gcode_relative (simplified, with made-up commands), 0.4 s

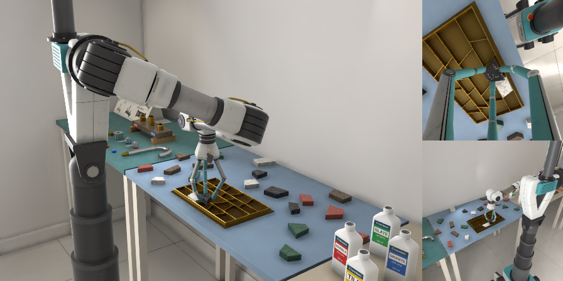R 430 91 51, 0 0 -100, -65 76 0, 36, tips 0 -24 199, 21 13 199, -22 12 200. Base. Camera -234 -1247 752, 43 85 -31, 89 -45 0

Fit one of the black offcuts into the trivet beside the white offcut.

G91 G1 X-2.7 Y-0.5 Z-3.2 A0.1 B0.1 C1.5 S21.5
